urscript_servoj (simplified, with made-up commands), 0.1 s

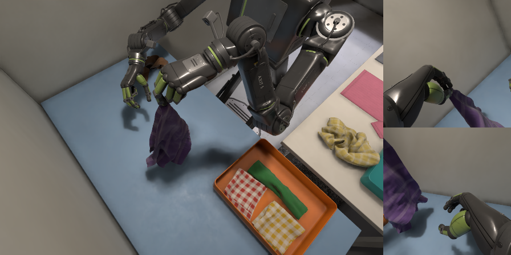R joints 31 32 -29 97 60 -47 32, 564 -91 167, 7 72 -69, 98 8 19, 40, tips 15 20 124, 24 74 125, 6 74 126, -10 40 66, -21 39 60. L joints 63 13 -23 107 25 -97 21, 580 96 410, 40 -11 -91, -88 24 -42, 0, tips 17 -42 122, 23 -56 124, 6 -54 124, -10 -43 56, -22 -42 51. Torso joints 441. Base. Camera 745 349 830, -34 -32 -88, -76 65 5
right: servoj([0.5439, 0.5540, -0.5015, 1.6931, 1.0530, -0.8232, 0.5640])
right: rq_move(150)
right: set_thumb([0.015, 0.020, 0.124])
right: set_index([0.024, 0.074, 0.125])
right: set_middle([0.006, 0.074, 0.126])
right: set_ring([-0.010, 0.040, 0.066])
right: set_little([-0.021, 0.039, 0.060])
left: servoj([1.0973, 0.2231, -0.4053, 1.8628, 0.4324, -1.6941, 0.3663])
left: rq_move(255)
left: set_thumb([0.017, -0.042, 0.122])
left: set_index([0.023, -0.056, 0.124])
left: set_middle([0.006, -0.054, 0.124])
left: set_ring([-0.010, -0.043, 0.056])
left: set_little([-0.022, -0.042, 0.051])
set_torso([0.441])
set_base([0.000, 0.000, 0.0000])

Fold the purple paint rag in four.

right: rq_move(149)
right: set_thumb([0.015, 0.019, 0.124])
right: set_index([0.023, 0.075, 0.125])
right: set_middle([0.006, 0.075, 0.126])
left: set_thumb([0.017, -0.056, 0.117])
left: set_index([0.022, -0.049, 0.122])
left: set_middle([0.005, -0.048, 0.121])
left: set_ring([-0.010, -0.044, 0.055])
left: set_little([-0.021, -0.041, 0.052])
set_base([0.000, 0.000, -0.0001])
